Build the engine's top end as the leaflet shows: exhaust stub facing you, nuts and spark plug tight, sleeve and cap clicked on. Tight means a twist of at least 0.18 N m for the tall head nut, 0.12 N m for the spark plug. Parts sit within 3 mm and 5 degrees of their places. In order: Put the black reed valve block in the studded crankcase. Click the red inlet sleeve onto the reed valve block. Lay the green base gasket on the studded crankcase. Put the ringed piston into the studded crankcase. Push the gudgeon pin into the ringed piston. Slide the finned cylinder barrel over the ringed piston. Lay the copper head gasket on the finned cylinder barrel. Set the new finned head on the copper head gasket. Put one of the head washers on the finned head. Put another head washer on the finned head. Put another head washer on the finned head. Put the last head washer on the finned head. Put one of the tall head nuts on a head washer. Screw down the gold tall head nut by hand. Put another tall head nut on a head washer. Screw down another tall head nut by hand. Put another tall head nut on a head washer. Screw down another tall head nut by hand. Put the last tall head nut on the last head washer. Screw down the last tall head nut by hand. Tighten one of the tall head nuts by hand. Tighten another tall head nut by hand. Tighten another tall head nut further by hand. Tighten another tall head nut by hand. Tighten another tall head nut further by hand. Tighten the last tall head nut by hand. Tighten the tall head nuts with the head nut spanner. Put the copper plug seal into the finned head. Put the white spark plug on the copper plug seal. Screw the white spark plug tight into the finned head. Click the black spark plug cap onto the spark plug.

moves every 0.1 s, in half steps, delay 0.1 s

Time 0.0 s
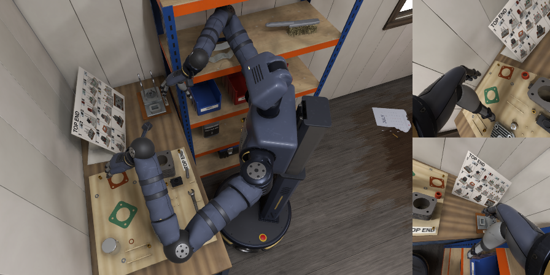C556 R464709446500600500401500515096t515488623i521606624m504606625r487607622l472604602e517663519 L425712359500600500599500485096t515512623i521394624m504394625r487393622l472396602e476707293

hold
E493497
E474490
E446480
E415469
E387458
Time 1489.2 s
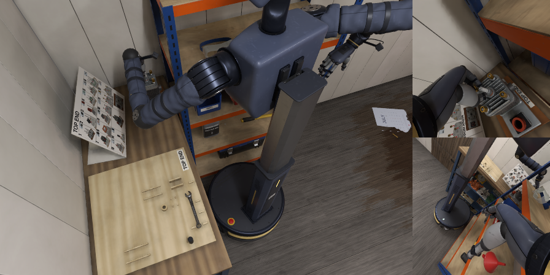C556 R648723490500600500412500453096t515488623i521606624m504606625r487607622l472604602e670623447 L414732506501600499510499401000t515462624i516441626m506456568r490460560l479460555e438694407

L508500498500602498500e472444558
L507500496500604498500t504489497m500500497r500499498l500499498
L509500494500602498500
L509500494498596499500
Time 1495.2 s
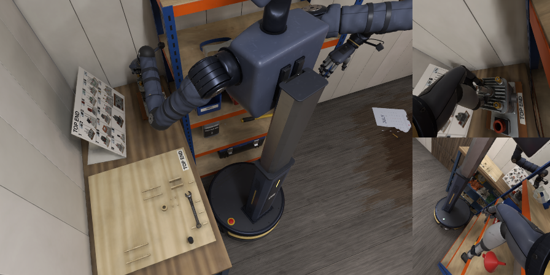C556 R649723490500600500412500453096t515488623i521606624m504606625r487607622l472604602e670623447 L415732505502600502576500436011t515472625i515435626m507457574r490459566l479461560e450705412

hold
hold
Lt500496500i501504500
Lt500494500i501506500
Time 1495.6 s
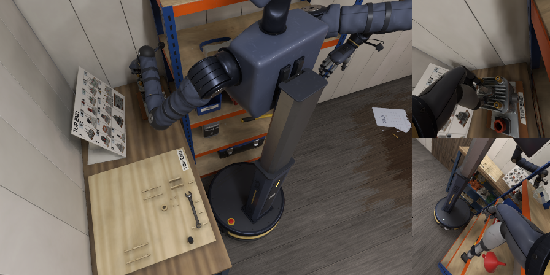C556 R648723490500600500412500453096t515488623i521606624m504606625r487607622l472604602e670623447 L415732505502600502576500435011t515472625i515435626m507457574r490459566l479461560e450705412

Lt500494500i501506500
Lt500494500i500501500
Lt500494499
Lt500494499i500500499
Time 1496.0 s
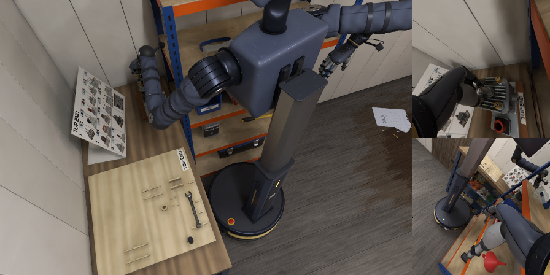C556 R648723490500600500412500453096t515488623i521606624m504606625r487607622l472604602e670623447 L415732505502600502576500435002t515464625i516438626m507457574r490459566l479461560e450705412

Lt500495500
Lt500500499i500504499
Lt500497498i501509498m500500499r500500499l500500499
Lt500496498i501510498m500500497r500500497l500500497
L500500500500502500500t501495498
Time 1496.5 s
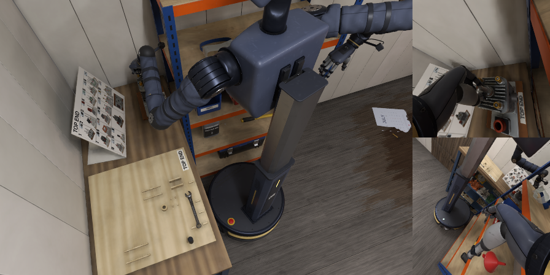C556 R648723490500600500412500453096t515488623i521606624m504606625r487607622l472604602e670623447 L415732505502600502576500435000t515461624i515438626m507457574r490459566l479461560e450705412

L502500500500538500500t501494498i501509497m500500497r500500497l501500497
L504500499500584500500t501493498m500500497r500500497
L504500501500606500500t501493498i502510497m500500497l501499498
L504500501501608498500t501493498i502512497m500500497r500500497l500499498
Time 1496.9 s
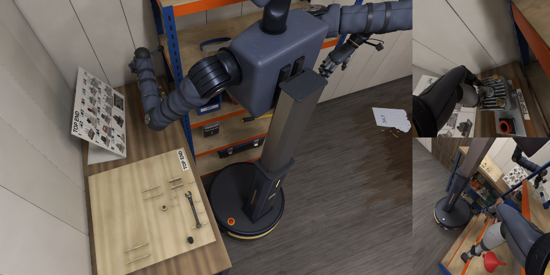C556 R648723490500600500412500453096t515488623i521606624m504606625r487607622l472604602e670623447 L415733505502600500554499416000t515460623i515438626m507456570r490460562l479461556e446702408

L507500503501606498500t501492498i502514496m500500497l500500498
L511500502501606498500m500500497r500499497l500500498e456440531
L512500499500606498500m500500497l500499498e461436552
L507500496500606498500t504490497r500499498l500499498
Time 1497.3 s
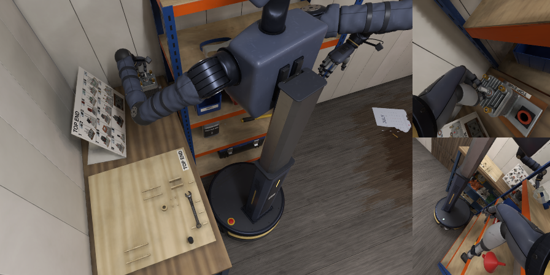C556 R648723490500600500412500453096t515488623i521606624m504606625r487607622l472604602e670623447 L415733506502600499478499402000t513461624i515439626m507456566r490459559l479460553e436691411

L509500496500606498500m500499498r500499498
L507500496500598498500l500499499
L508500498500590498500
L506500499500566500500t505488496i502510497r499499499
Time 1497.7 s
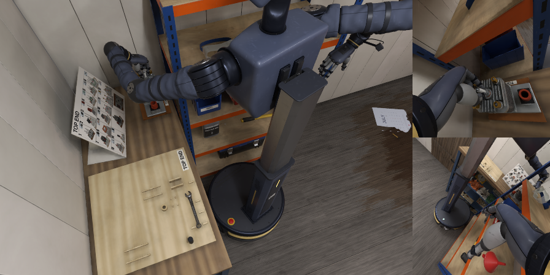C556 R648723490500600500412500453096t515488623i521606624m504606625r487607622l472604602e670623447 L415733505501600498417500444000t513462624i516441625m507455563r490458556l478459551e434679430

L504498501500530500500i501507497
Lt501486495i501505498
Lt498491497i501506498
hold
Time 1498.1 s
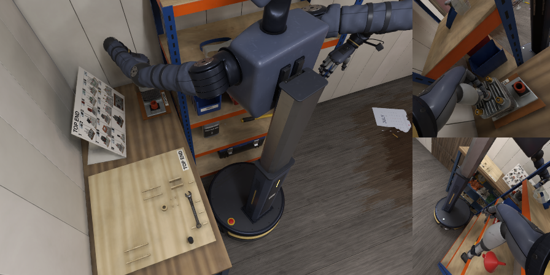C556 R648723490500600500412500453096t515488623i521606624m504606625r487607622l472604602e670623447 L416733505501600498404500471000t519458623i517446624m507455563r490457556l478458551e436673441

hold
Lt496500501i499498502m499501511r501502511l501503509
Lt497500500i500499501r501502510l501503508
Lt497494498i500505498m500500506r500501505l501501504
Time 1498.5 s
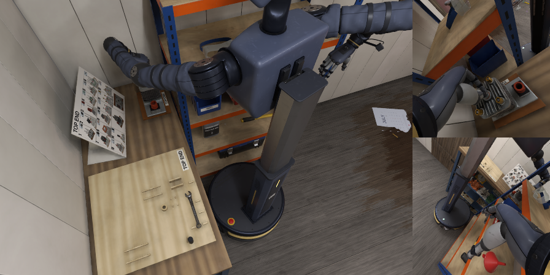C556 R648723490500600500412500453096t515488623i521606624m504606625r487607622l472604602e670623447 L416733505501600498404500471000t519458624i517445625m507456566r490459558l478459553e436673441

Lt498489496i502511496m500500497r500500497l500500498
Lm500500497r500500497l501500497
Lm500500498r500500498
Lt497493497i501506497
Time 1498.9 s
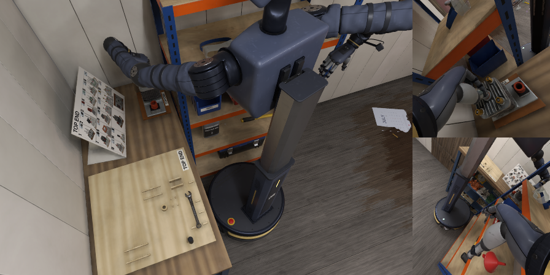C556 R648723490500600500412500453096t515488623i521606624m504606625r487607622l472604602e670623447 L416733505501600498404500471000t519457624i517447625m506456570r490460562l479461556e436673441

Lt497503499i500497499m500500502r500500502l500500501
Lt496513501i498489501r500499503l500500502
Lt496516501i498487501m500500502r500499503
Lt496516501m500500502r500500502l500500502
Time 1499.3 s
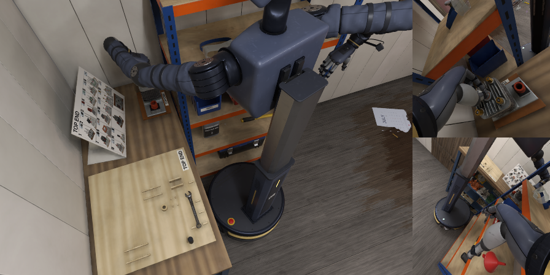C556 R648723490500600500412500453096t515488623i521606624m504606625r487607622l472604602e670623447 L416733505501600498404500471001t517464624i516440625m506456571r490459564l479461557e436673441

Lm500500502l500500502
Lt500502500m500500502r500501501
Ll500500501
hold
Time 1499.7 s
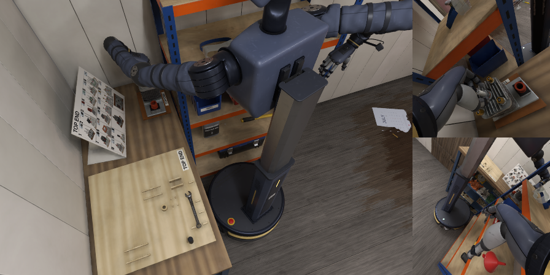C556 R648723490500600500412500453096t515488623i521606624m504606625r487607622l472604602e670623447 L416732505501600498404500471015t515475625i515433625m506456574r491460565l479461559e436673441

Lt500499500
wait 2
L499500504502492501500
L496498507502484501500
L497498505502488501500
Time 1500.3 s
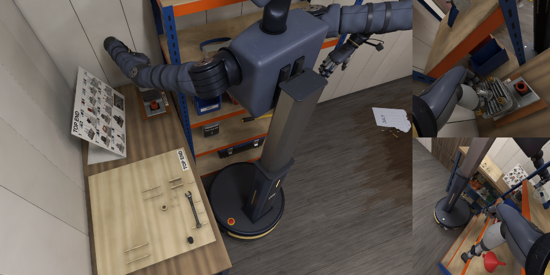C556 R648723490500600500412500453096t515488623i521606624m504606625r487607622l472604602e670623447 L416732506500600499406500467014t515474625i515433625m506456574r491460566l479461559e436674440

hold
L500500500
hold
hold
L500500500
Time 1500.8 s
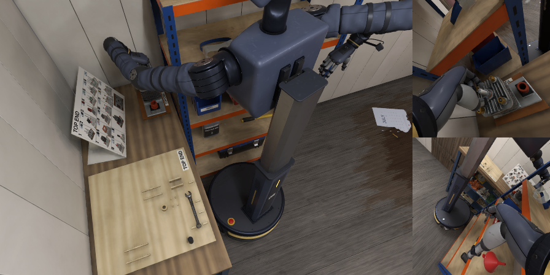C556 R648723490500600500412500453096t515488623i521606624m504606625r487607622l472604602e670623447 L416732507500600500407500463014t515474625i515433625m506456574r491460566l479461559e436675438

Le491488496
Le486480493
Le486480493
Le489482496
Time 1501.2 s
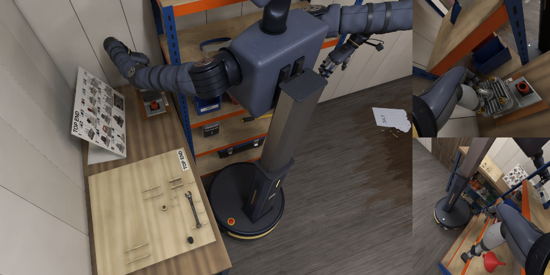C556 R648723490500600500412500453096t515488623i521606624m504606625r487607622l472604602e670623447 L416732507499600500407499463014t515474625i515433625m506456574r491460566l479461559e434673438

Le491482496
Le491480498
hold
hold
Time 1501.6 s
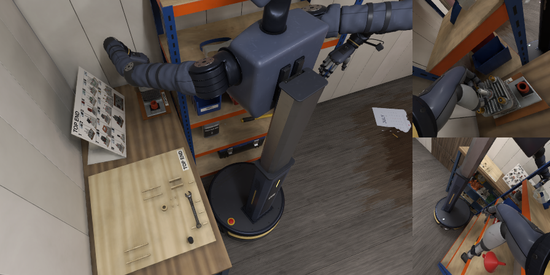C556 R648723490500600500412500453096t515488623i521606624m504606625r487607622l472604602e670623447 L416732507499600500407499463014t515474625i515433625m506456574r491460566l479461559e432669437

hold
L498502500500460500500t500498500i500501500e475508444
L498502500500420500500t500499500i500499500
L499500494502406500500t500497499i500501500
